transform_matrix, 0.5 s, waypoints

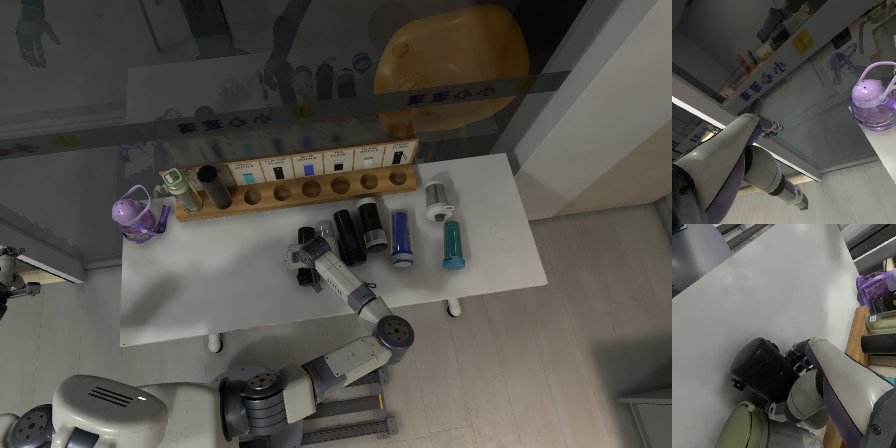R 480 -332 783, 22 -32 -92, 8 95 -31, 62, tips 15 8 124, 21 85 126, 4 85 125, -13 85 122, -27 86 109. L 479 400 1050, 20 10 -97, -95 -24 -22, 96, tips 15 12 123, 21 -106 124, 4 -106 125, -13 -107 122, -28 -104 102. Base. Camera 70 -374 2177, 35 -5 -93, -14 -99 0
right matrix: -0.973 0.085 0.217 0.480 0.011 0.947 -0.322 -0.332 -0.233 -0.311 -0.921 0.783; gripper: 0.062; thumb: 0.015 0.008 0.124; index: 0.021 0.085 0.126; middle: 0.004 0.085 0.125; ring: -0.013 0.085 0.122; little: -0.027 0.086 0.109
left matrix: 0.257 -0.945 0.200 0.479 -0.965 -0.241 0.104 0.400 -0.050 -0.220 -0.974 1.050; gripper: 0.096; thumb: 0.015 0.012 0.123; index: 0.021 -0.106 0.124; middle: 0.004 -0.106 0.125; ring: -0.013 -0.107 0.122; little: -0.028 -0.104 0.102
base: 0.000 0.000 0.000

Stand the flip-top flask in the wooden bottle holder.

right matrix: -0.973 0.085 0.217 0.480 0.011 0.947 -0.322 -0.332 -0.233 -0.311 -0.922 0.781; gripper: 0.040; thumb: 0.017 0.039 0.119; index: 0.021 0.069 0.124; middle: 0.004 0.076 0.124; ring: -0.013 0.076 0.121; little: -0.027 0.078 0.109
